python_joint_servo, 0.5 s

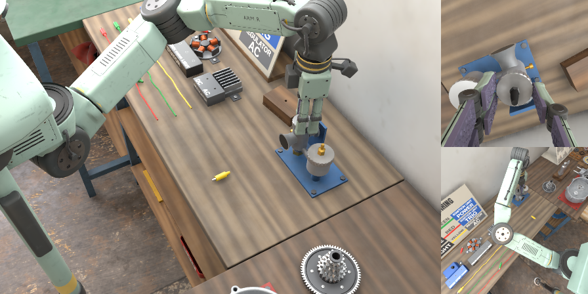R joints -13 109 72 86 -109 -108 135, 657 -284 982, 0 0 -100, 56 83 0, 41. Torso joints 559. Base. Camera 93 -710 1710, 40 50 -77, 77 -64 -2
arm.servo_j([-0.225, 1.903, 1.258, 1.508, -1.896, -1.887, 2.353])
arm.gripper.move(0.041)
torso.move(0.559)
base.move(0.000, 0.000, 0.000)

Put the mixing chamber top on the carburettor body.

arm.servo_j([-0.226, 1.902, 1.259, 1.517, -1.897, -1.883, 2.301])
arm.gripper.move(0.051)
